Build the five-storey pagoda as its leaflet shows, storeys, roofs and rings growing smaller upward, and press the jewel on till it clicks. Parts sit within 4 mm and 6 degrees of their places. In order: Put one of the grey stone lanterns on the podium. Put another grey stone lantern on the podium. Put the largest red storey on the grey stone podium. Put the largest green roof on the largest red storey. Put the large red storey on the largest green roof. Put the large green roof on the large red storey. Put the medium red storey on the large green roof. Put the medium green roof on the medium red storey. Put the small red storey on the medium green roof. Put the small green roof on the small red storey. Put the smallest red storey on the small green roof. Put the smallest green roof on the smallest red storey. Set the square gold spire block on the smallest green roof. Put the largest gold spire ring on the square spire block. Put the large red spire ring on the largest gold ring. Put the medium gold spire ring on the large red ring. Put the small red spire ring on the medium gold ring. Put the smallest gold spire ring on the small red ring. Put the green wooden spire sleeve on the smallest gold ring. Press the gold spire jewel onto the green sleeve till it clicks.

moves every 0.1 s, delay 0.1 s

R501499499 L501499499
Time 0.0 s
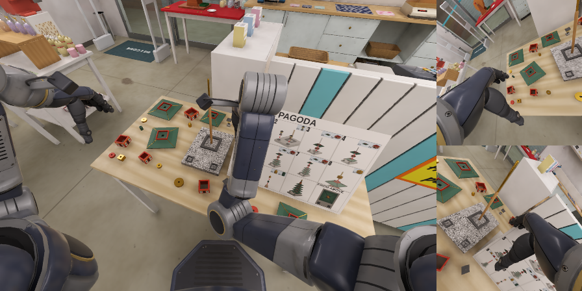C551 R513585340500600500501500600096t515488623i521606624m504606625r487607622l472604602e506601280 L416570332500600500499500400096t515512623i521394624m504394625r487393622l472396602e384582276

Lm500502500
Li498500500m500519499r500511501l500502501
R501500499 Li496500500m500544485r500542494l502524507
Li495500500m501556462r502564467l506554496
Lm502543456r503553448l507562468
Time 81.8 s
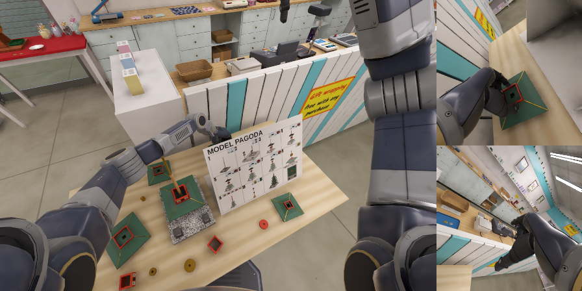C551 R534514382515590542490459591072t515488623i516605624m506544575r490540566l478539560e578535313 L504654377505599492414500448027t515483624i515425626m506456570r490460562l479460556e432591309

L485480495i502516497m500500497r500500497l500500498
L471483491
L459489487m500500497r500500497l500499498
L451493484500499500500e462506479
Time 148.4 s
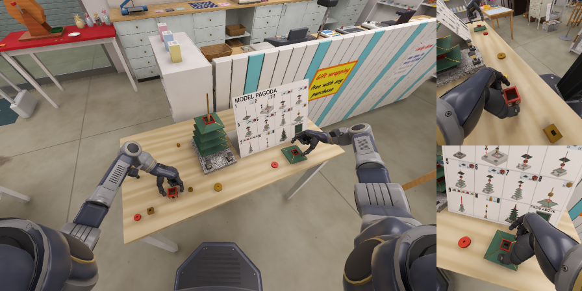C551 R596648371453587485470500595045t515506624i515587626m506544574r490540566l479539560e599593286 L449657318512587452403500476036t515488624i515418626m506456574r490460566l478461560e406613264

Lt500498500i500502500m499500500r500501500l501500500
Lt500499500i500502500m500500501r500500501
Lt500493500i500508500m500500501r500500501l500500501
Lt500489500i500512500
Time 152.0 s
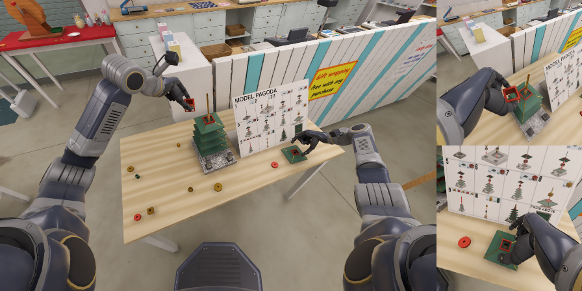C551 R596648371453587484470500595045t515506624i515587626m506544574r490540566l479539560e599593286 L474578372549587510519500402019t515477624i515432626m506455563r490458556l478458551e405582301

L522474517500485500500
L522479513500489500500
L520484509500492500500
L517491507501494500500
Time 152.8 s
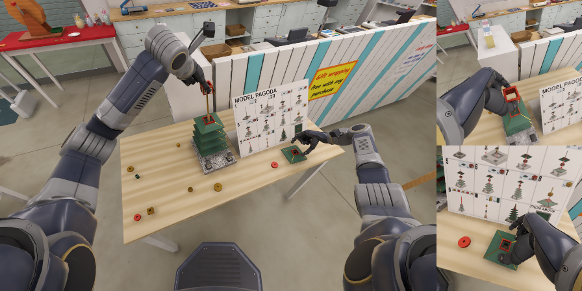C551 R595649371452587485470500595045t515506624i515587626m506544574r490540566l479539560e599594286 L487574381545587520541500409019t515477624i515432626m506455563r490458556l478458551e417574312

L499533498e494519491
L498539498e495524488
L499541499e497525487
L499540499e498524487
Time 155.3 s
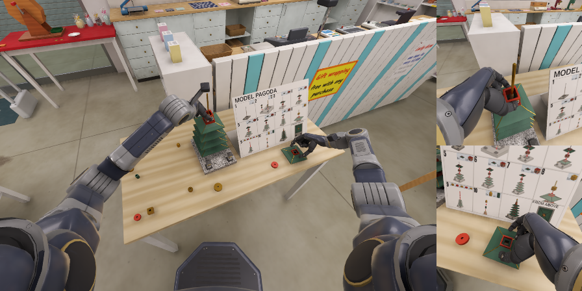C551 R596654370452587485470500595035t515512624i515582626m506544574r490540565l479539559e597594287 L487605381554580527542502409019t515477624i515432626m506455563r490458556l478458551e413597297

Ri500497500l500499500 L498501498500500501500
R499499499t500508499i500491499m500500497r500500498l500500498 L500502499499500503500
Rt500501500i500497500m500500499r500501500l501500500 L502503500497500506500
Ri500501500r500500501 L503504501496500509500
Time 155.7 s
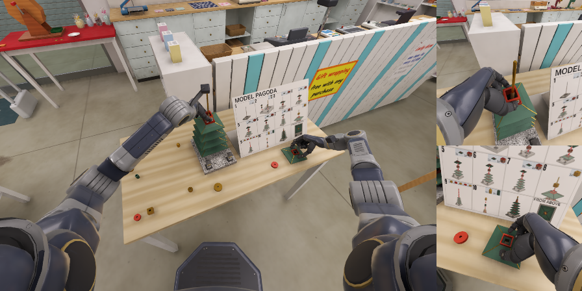C551 R596656371452587485470500595026t515518624i515575625m506544573r490540565l478539559e597594288 L486606381551582526542502409019t515477624i515432626m506455563r490458556l478458551e414596299

Rr500500501l500500501 L502503500497500507500
Rm500500501
hold
L499499499
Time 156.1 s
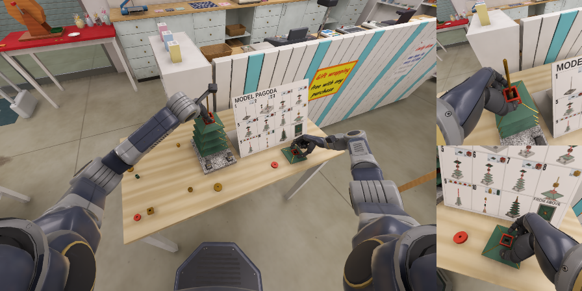C551 R596656371452587485470500595030t515516624i515577626m506544574r490540566l479539560e596594288 L487607381545587523542502409019t515477624i515432626m506455563r490458556l478458551e415593301

Rt500505500i500496500 Lt500489497i501511497r500499500
Rt500513500i500488500 Lt500496499i500504499
Ri500488500 Lt500501500i500499500r500501500
Rt500511500i500487500 Lt500502500i500498500r500501500
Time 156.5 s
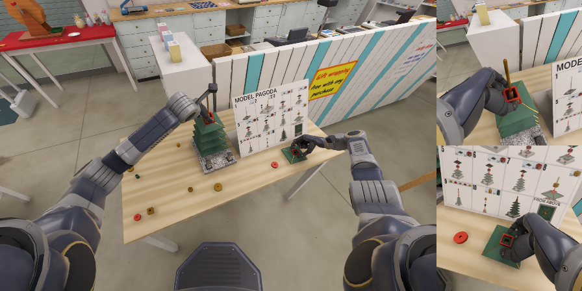C551 R596656371452587485470500595019t515523625i515571626m506544574r490540566l478539560e596594288 L487607381545587522542502409020t515478624i514431626m506455563r490457556l478458551e415593301

Rt500504500i500494500 Lt500503500i500497500
Rt500502499i500496499 Lt500504500i500496500
Rt500507498i501491497m500500499r500500499l501500499 Lt500511500i500488500m500501505r500501504l500502504
Rt501513496i502486495m500500497r500500497l501500497 Lt500511500i500487500m500500506l500501503
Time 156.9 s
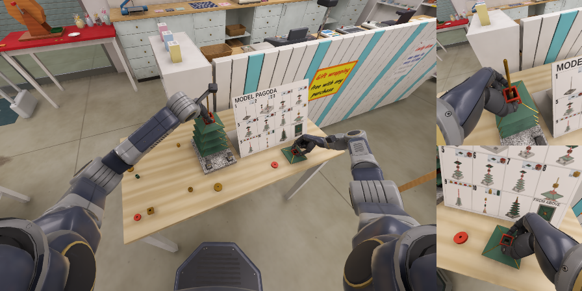C551 R596656371452587485470499595015t515526625i515567626m506544574r490540566l478539560e597594288 L487607381545587523542502409026t515482624i514427626m506455563r490459556l478458551e415593301

Lm500500506r500501507l501502506
Rt501514496i502486496m500500497r500500497 Lm500500506r500500505l500500503
Rt501515496m500500497r500500497l501500498 Lm500501505r500500504l500500503
Rt501513497i502487497m500500497l501500498 Lr500500502l500500502
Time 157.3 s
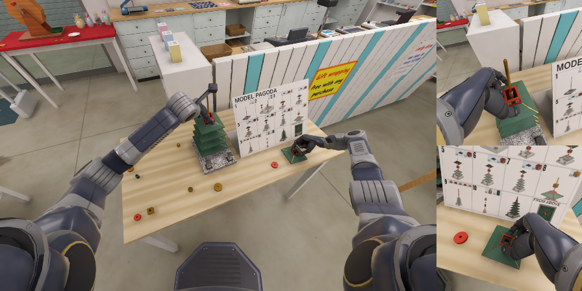C551 R596656371452587485470499595013t515526624i515565625m506544571r490540563l479539557e597594288 L487607381545587523542502409041t515491624i514415626m506456571r490460564l478460557e415593301

Rt501511497i502489497m500500497r500500497l500500498 L499499499m500500502r500500502
R499496499t501513497i502487496m500500497r500500497l500500498 L496493497e496495501
R498491499t501514496i501486495m500500497l500500498 L491486494i501500500l501500501e492494500
R494481499t501510498i501490498m500500497r500501497l500501498 L485483486500503500500e486497494
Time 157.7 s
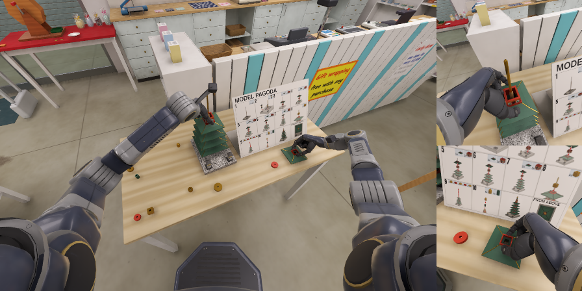C551 R596655370452587485470500595013t515526624i516565625m506544567r490540559l479539554e597594287 L486605380545587523542502409041t515492624i514415626m506456574r490460566l478460558e414592301

R489473500t500506499i500494499m500500497r500501498l500501498 L481485476500506500500l501501501e480502486
R479464502m500501498r500502499 L478493466500511500500e474509474
R469460504500499500500m500501500l500501500e505502492 L476502458500515500500e471515463
R464459505t501508498i501493498 L476506457500518499500e473517457
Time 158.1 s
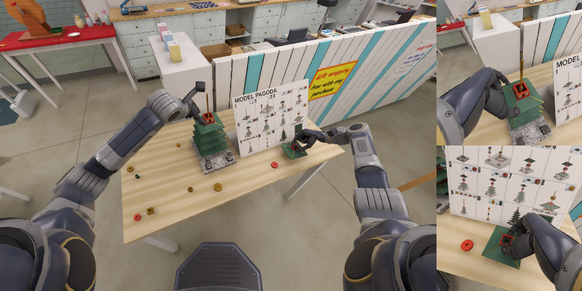C551 R589643372453587485469500595014t515526624i515566626m507544564r490541557l478540552e599596282 L478601368547587517530503405041t515492624i515415626m506456574r490460566l479461560e403596290

R462459505t501509498i501491498r499501500l500501500 L478509459499519499500e477515456
R461460505500499501500t501511497i501490497m500500499r499501499 L480511462499519500500
R460461505500498501500t501512497i502488496l500500499 L482511464499520500500
R460461505t501513497i502487496r500501499 L483511466499520500500
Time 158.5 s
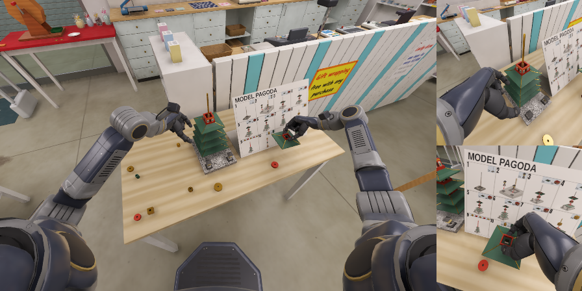C551 R573625374453587484468500595014t515526624i515566626m507545564r490542557l478542552e600595283 L469605351550587503503502400041t515492624i515415626m506456574r490460566l479461560e395602271

R460461505500499500500t501514496i502486496l500500499 L482512468500519500500
R460460504500498500500e498485517 L482513470500519500500e493503469
R460461503500498501500t501513497i502488497m500500499e497483518 L483513471499519500500
R460461503500498501500t501508498i501492498r500500499e495483519 L483514472499519500500
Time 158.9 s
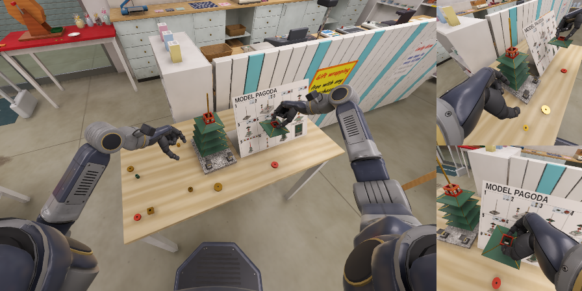C551 R555608377453587483466500594013t515527624i515565625m507545563r490543556l478542551e598590290 L461611336549587489474502403041t515492624i515415626m506456574r490460566l479461560e392604256

R460461503t501506499i501493499m500500501r500500501 L483515472500520500500
R460462502500499500500l501500501 L481517473500520501500
R460462501500498500500m500500502 L481518474499519501500
R459462500 L481519474499519501500
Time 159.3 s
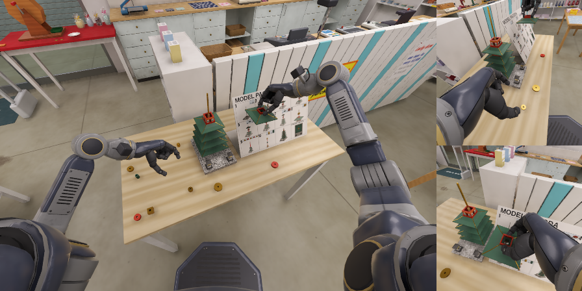C551 R537591378454587482463500593014t515526624i515566626m507545564r490543557l478542551e594581299 L453618324543587475447502415041t515492624i515415626m506456574r490460566l479461560e393605247

R458463500501499501500e486476522 L481521475500519501500
R457466500501498501500 L479524476500519501500
R456468501 L478526476499519500500
R453472502500499500500 L477529476499519500500
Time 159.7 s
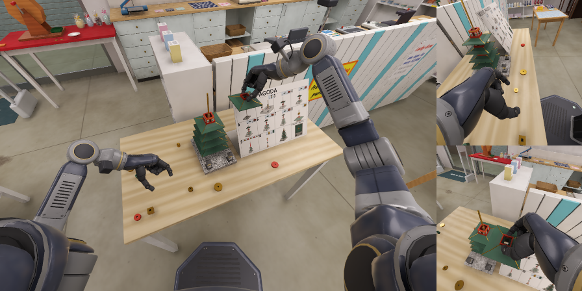C551 R518576378454586481461499592014t515526624i515566626m507545564r490543557l478542552e587571309 L444628313534587463425501433041t515492624i515415626m506456574r490460566l479461560e393605243

R451477503 L476531477500519501500e496495497
R454484504500499500500 L477532479500517501500e496495498
R459490504 L479530482500514501500e498497499
R468496504 L485527487500510501500e499500501
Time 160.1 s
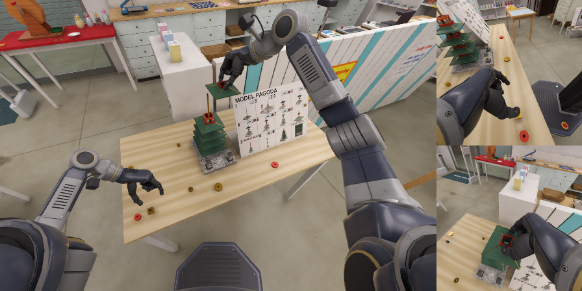C551 R498567380454587480459500591014t515526624i515566626m507545564r490543557l478542552e574563316 L434642303523586455411500455041t515492624i515415626m506456574r490460566l479461560e392604241

R476500503 L491522492500507501500e500501502
R487504501 L496515496e501501503
R495505499 L499509498
L501504499501501500500
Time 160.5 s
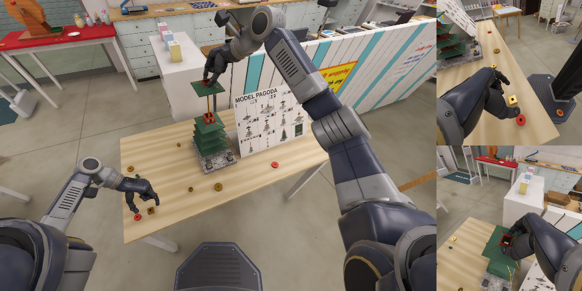C551 R488568382454587480460500591014t515526624i515566626m507545564r490543557l478542552e569563317 L429651300519586453407500463041t515492624i515415626m506456574r490460566l479461560e393605241

hold
L501499499500500500500
R501500499
hold
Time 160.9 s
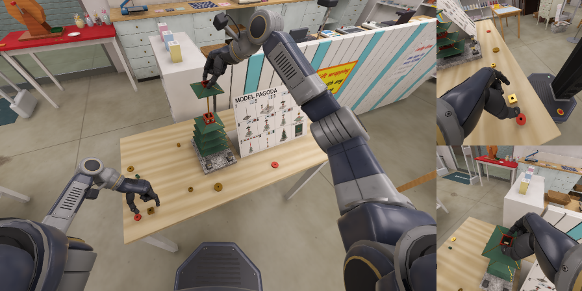C551 R488569382454587480460500592014t515526624i515566626m507545564r490543557l478542552e569563317 L429651300518586453407500464041t515492624i515415626m506456574r490460566l479461560e393605241

hold
R502499499 L502500499
R503499499 L503500500
hold
R502500498
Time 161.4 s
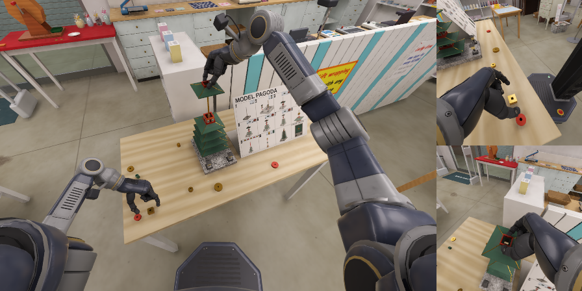C551 R489569382454587480460500592014t515526624i515566626m507545564r490543557l478542552e569563317 L430651300518586453407500464041t515492624i515415626m506456574r490460566l479461560e393605241

hold
R501499499
R501500499 L500502498t500492500i500507500
R500503498502500499500 L500508497t500498500i500501500
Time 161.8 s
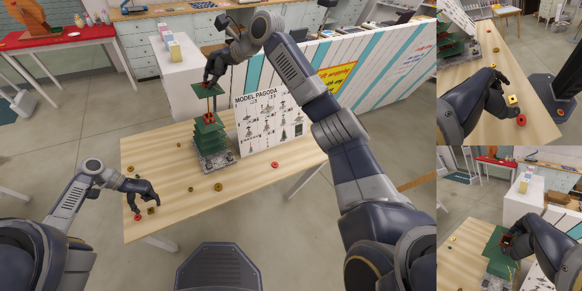C551 R489569382454587480460500592014t515526624i515566626m507545564r490543557l478542552e570563317 L430652300518586453407500464041t515492624i515415626m506456574r490460566l479461560e393605241

R500507498503500499500 L500513497501499500500t500493500i500506500m500500499r500500499l500500499
R501510499 L500513497i500505500m499500500r500500501l500499500
R501512499 L500511498i500505500r500500501l500500501
R501513499 L501508499t500497500i499505500m500500501r500500501l500500501
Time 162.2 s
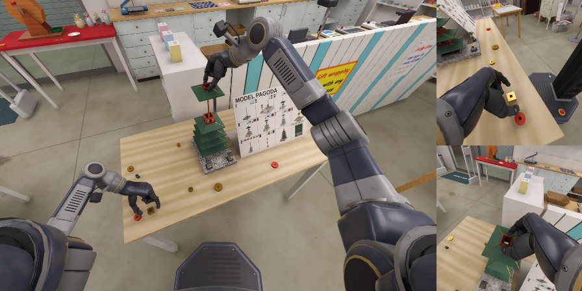C551 R489573382455588482460498591014t515526624i515566626m507545564r490543557l478542552e570566317 L430657299519587454407501463031t515485624i515422626m506456574r490460566l479461559e395607240

R501516499e503507498 L501505500t500497500
R501523498 Lt500496500i500506499m501500500r500500499l500500499
R501528498 Lt500499500i500501500
R501532499 Lt500499500
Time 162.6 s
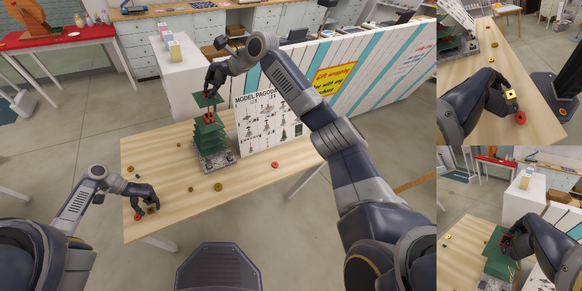C551 R488580382455588482460498591014t515526624i515566626m507545564r490543557l478542552e572570315 L430659300519587454407501463026t515482624i515426626m506457574r490460567l479461560e395607240

R501532499
R501527499
R501519499
R501512499501500499500
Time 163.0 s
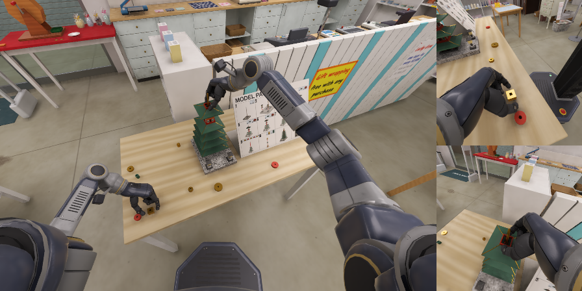C551 R488594382455587482460498591014t515526624i515566626m507545564r490543557l478542552e572579312 L430659300519587454407500463025t515481624i515426626m507456574r490460566l479461559e395607240

R501508498
R501506498e502501499
R501506499
R501504499 L501499499
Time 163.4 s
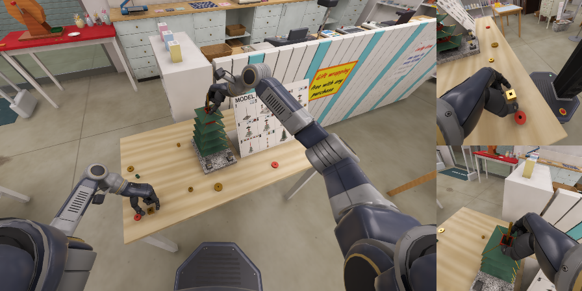C551 R489598382456588483459498591014t515526624i515566626m507545564r490543557l478542552e573580312 L430659300519587454407500463025t515481624i515426626m507456574r490460566l479461559e395607240

R501503499
hold
hold
Rt499507499i501493498m500500501r500499501l500500501
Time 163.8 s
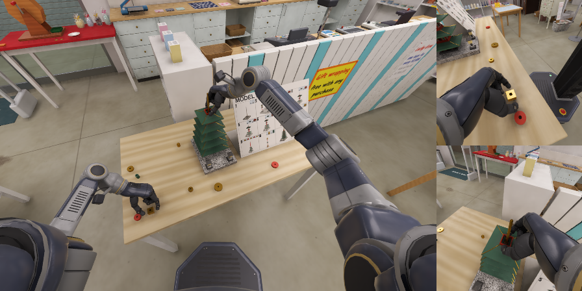C551 R489599382456588483459498591014t515526625i515566626m507544565r490542558l478541553e573581312 L430659300519587454407500463025t515481624i515426626m507457574r490460566l479461559e395607240

R501500499t499503500i500498500
Rt499492502i499512502m500500502r500499501l501499501
Rt500477502i499529501r500500502l500500501
Rt500469500i499534498m500499507r500500502l500500503
Rt500470497i501526496r500498506l500499504
Rt500481496i501514496m499500506
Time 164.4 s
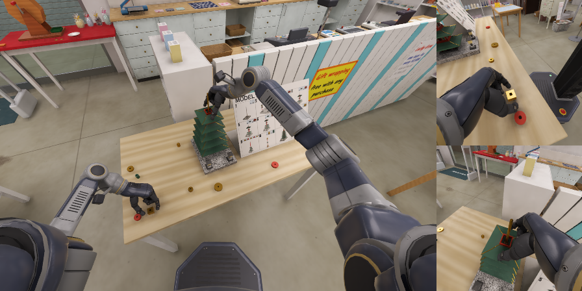C551 R489600382456588483459498591058t515497626i514598626m507543571r490541561l478541555e572581311 L430659300519587454407500463025t515481624i515426626m507456574r490460566l479461559e395607240

Ri501508498m499500504r500499504
Rm500500502r500500502l500500502
Rt500502501i500498501r500500502l501499503 Lt500497500i500505500
Rt500511501i500489501 Lt500489500i500513500
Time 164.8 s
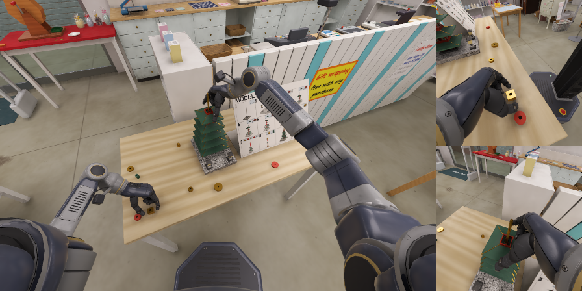C551 R489600382456588483460498591071t515488623i515604624m506544574r490540566l478540558e572581312 L430659300519587454407500463024t515481624i515426626m507457574r490460566l479461559e395607240

Ri500485500 Lt500488500i501513500
Rt500513501i500488496 Lt500489500i501512500
Ri500489487 Lt500491500
Ri500495492 Lt501497499i501506498
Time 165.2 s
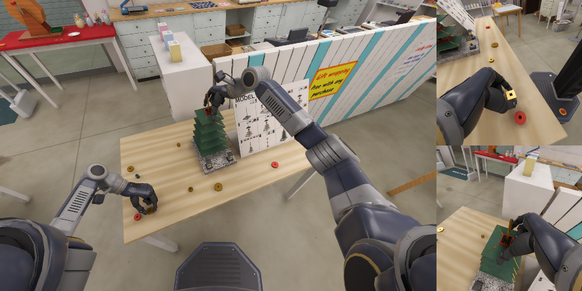C551 R489600382456588483460498591046t515503626i515585621m506544574r490540566l479539560e572581311 L430659300519587454407501463009t515471625i515438627m507457574r490460566l479461559e395607240

Rt500500497i500497492 Lt501492497i502511496m500500497r500500497l500500498
Rt500504494i500499497 Lt502488495i503516494l501500497
Rt500508488 Li502514495m500500497r500500497
Rt501507497i501496499r500500499l500500499 Lt501484495i502515495m500500497r500500497l501499497
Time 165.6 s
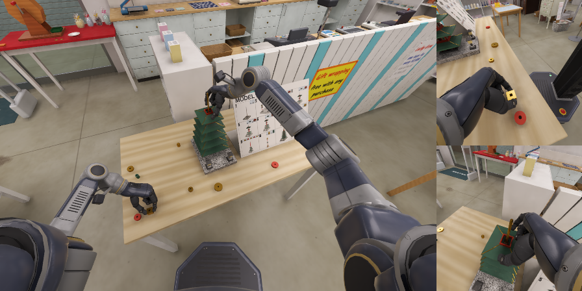C551 R489600382456588483460498591039t515508620i515582613m506544574r490540567l479539560e573581311 L430659300519587454407500463009t515471624i516440625m507456571r490460563l479461557e395607240

Rt500498502i500500499l500500499 Lt501484496m500500497r500500497
Rt500500499i500501500l500501500 Lm500500497l500500498
Rt500502496i499500500l500500501 Lt502485496m500500497r500500497l500500498
R506494500t500507496i501495500m500500498r500501499l500500499 L501496499
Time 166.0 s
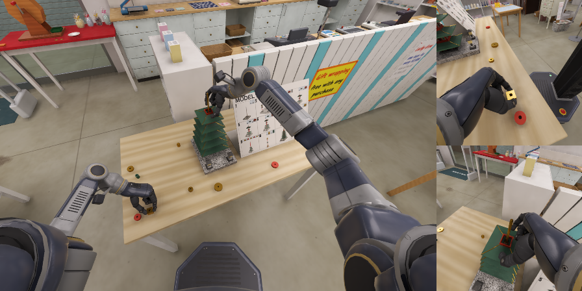C551 R489600382456588483459498591037t516511617i515581612m506544574r490540566l479539559e573581311 L430659300519587454407500463008t515471624i515439626m507456568r490460560l479460554e395607240

R512489502t499501494i500501500m499500500r500500501l500499500 L501491499m500500497r500499497l500499498
R519488502t499501500i500498500r500501500l500500499 L503483502500499500500
R526492500t499497498i499504500m500500501r500500501l500500501 L507475507500497500500m500500497l500499498e494494505
R533504495t500499498i500502500 L514469515500493500500e494494508
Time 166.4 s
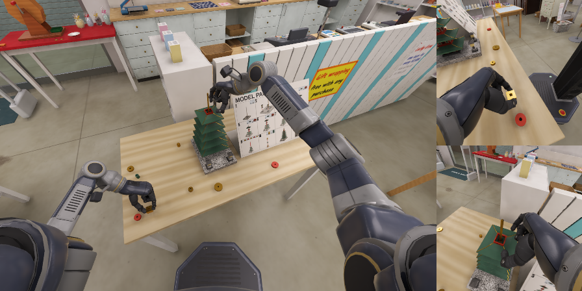C551 R496596383456588483460498591034t515513615i515579612m506543574r490541566l478539559e576580311 L431652301520587454408501461008t515471624i515439626m507456565r490459557l478459552e394606241

R538517490 L520466523500489500500m499499498r500499499l500499499
R540527485 L525465527500486500500
R541530483e523524473 L526465529500484500500
R541532483500501499500e522522470 L525465529500483500500r499498499
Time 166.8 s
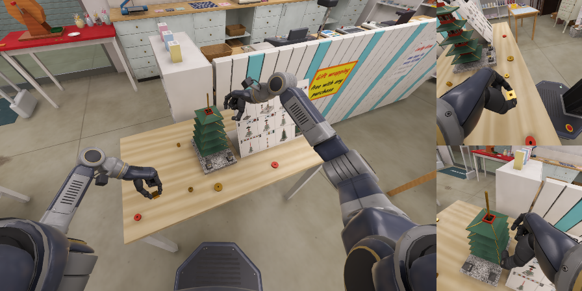C551 R513606377456588483460497591035t515512612i515582612m506544574r490540566l478539560e586589300 L441637313528587459418500443009t515471624i515439626m506455563r490458556l478458551e393605246

R540532483500503498500e519522469 L524466528500482500500
R539532482500505498500e515523467 L522468527500481500500
R539532482500506497500e512522466 L521469527500481499500
R539533482500506496500e510520465 L519469526500481499500
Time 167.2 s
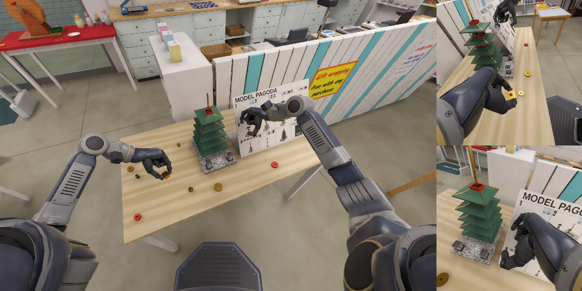C551 R531621370457589487466498594035t515512612i515582612m506544574r490540566l478539560e594599285 L451623326538587468436500423009t515471624i515439626m506455563r490457556l478458551e392604254

R540533482500507496500e507519465 L518469524500481500500
R540532482500507496500e504518465 L517469523501481500500
R539532482501507496500e500517466 L515469522501481500500
R538532483500507496500 L513468522500482499500
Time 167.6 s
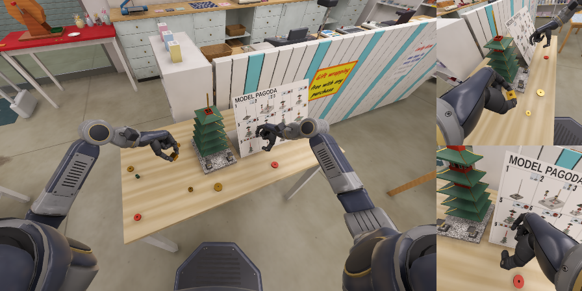C551 R548636363461592492477499597035t515512612i515582612m506544574r490540566l478539560e595608269 L459609338545587480460500408009t515471624i515439626m506455563r490457556l478458551e389599263

R538532483500506496500 L511468522500482499500
R534530484500505496500 L510468521500482500500
R529527486500504497500 L509466521500482500500
R522524490500503498500 L509465523500482500500e499472534
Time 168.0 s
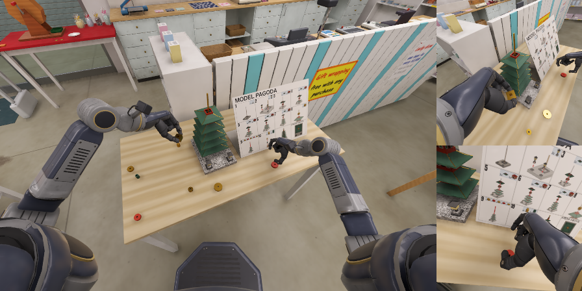C551 R563649357465594495485500599035t515512612i515582612m506544574r490540566l478539560e592614257 L463595348549587493486500401009t515471624i515439626m506455563r490457556l478458551e388591275

R515521493500502499500 L511465525500481500500e502468537
R508516496 L514465528500481500500e508467540
R503510498 L519467530500482499500e518468543
R500504499 L525471532500482500500e523467543
